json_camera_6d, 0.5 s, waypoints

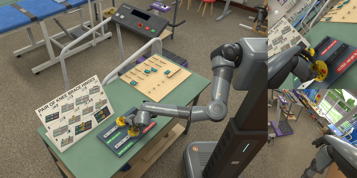R 821 -428 1401, 0 72 69, 34 -65 68, 96, tips 17 -13 122, 29 106 123, 6 107 125, -18 107 121. L -4 233 1274, 0 73 69, 62 54 -57, 10, tips 16 -28 123, 25 -65 124, 6 -44 64, -13 -41 57. Base. Camera 1142, 0 -72 -70
{"right": {"position": [0.821, -0.428, 1.401], "rotation": [-0.942, -0.231, 0.243, 0.336, -0.654, 0.678], "gripper": 0.096, "thumb": [0.017, -0.013, 0.122], "index": [0.029, 0.106, 0.123], "middle": [0.006, 0.107, 0.125], "ring": [-0.018, 0.107, 0.121]}, "left": {"position": [-0.004, 0.233, 1.274], "rotation": [0.784, -0.425, 0.452, 0.620, 0.540, -0.569], "gripper": 0.010, "thumb": [0.016, -0.028, 0.123], "index": [0.025, -0.065, 0.124], "middle": [0.006, -0.044, 0.064], "ring": [-0.013, -0.041, 0.057]}, "base": [0.000, 0.000, 0.000]}

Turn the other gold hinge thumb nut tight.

{"right": {"position": [0.819, -0.429, 1.400], "rotation": [-0.942, -0.230, 0.245, 0.336, -0.655, 0.677], "gripper": 0.096, "thumb": [0.017, -0.013, 0.122], "index": [0.029, 0.106, 0.124], "middle": [0.006, 0.107, 0.125], "ring": [-0.018, 0.107, 0.121]}, "left": {"position": [-0.005, 0.232, 1.279], "rotation": [0.997, 0.060, -0.055, -0.081, 0.695, -0.714], "gripper": 0.000, "thumb": [0.019, -0.046, 0.118], "index": [0.024, -0.049, 0.118], "middle": [0.006, -0.045, 0.063], "ring": [-0.013, -0.043, 0.056]}, "base": [0.000, 0.000, 0.000]}
